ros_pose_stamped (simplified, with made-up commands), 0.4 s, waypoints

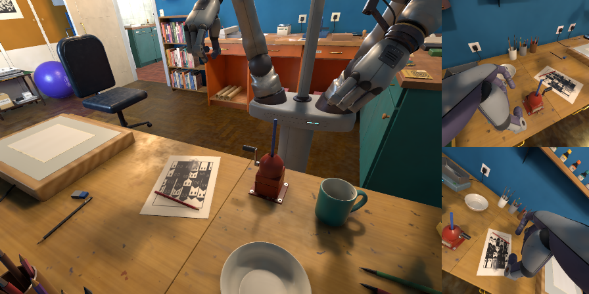R 551 -182 1108, 0 0 -100, 100 0 0, 22, tips 17 21 118, 26 81 116, 6 37 99, -11 31 88. L 551 134 1035, -14 -49 -86, -99 9 11, 20, tips 17 -20 118, 26 -78 114, 6 -36 99, -11 -31 88. Camera 1074 132 1240, -73 -41 -55, -46 89 -5
right_pose: {position: {x: 0.5512, y: -0.1823, z: 1.1084}, orientation: {x: 0.707, y: 0.707, z: 0.001, w: 0.000}}
right_gripper: {position: 0.0217}
right_thumb: {thumb_x: 0.0173, thumb_y: 0.0208, thumb_z: 0.1178}
right_index: {index_x: 0.0258, index_y: 0.0813, index_z: 0.1157}
right_middle: {middle_x: 0.0055, middle_y: 0.0367, middle_z: 0.0991}
right_ring: {ring_x: -0.0109, ring_y: 0.0307, ring_z: 0.0884}
left_pose: {position: {x: 0.5511, y: 0.1341, z: 1.0351}, orientation: {x: 0.659, y: -0.704, z: 0.136, w: 0.228}}
left_gripper: {position: 0.0204}
left_thumb: {thumb_x: 0.0173, thumb_y: -0.0205, thumb_z: 0.1178}
left_index: {index_x: 0.0256, index_y: -0.0783, index_z: 0.1145}
left_middle: {middle_x: 0.0055, middle_y: -0.0365, middle_z: 0.0986}
left_ring: {ring_x: -0.0109, ring_y: -0.0311, ring_z: 0.0881}

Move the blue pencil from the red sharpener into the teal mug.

right_pose: {position: {x: 0.5511, y: -0.1823, z: 1.1083}, orientation: {x: 0.707, y: 0.707, z: 0.001, w: 0.000}}
right_gripper: {position: 0.0083}
right_thumb: {thumb_x: 0.0173, thumb_y: 0.0307, thumb_z: 0.1127}
right_index: {index_x: 0.0253, index_y: 0.0714, index_z: 0.1140}
right_middle: {middle_x: 0.0055, middle_y: 0.0366, middle_z: 0.0989}
right_ring: {ring_x: -0.0110, ring_y: 0.0303, ring_z: 0.0882}
left_pose: {position: {x: 0.5687, y: 0.1072, z: 1.0119}, orientation: {x: 0.611, y: -0.679, z: 0.209, w: 0.348}}
left_gripper: {position: 0.0084}
left_thumb: {thumb_x: 0.0173, thumb_y: -0.0302, thumb_z: 0.1132}
left_index: {index_x: 0.0253, index_y: -0.0714, index_z: 0.1141}
left_middle: {middle_x: 0.0055, middle_y: -0.0362, middle_z: 0.0989}
left_ring: {ring_x: -0.0110, ring_y: -0.0311, ring_z: 0.0879}
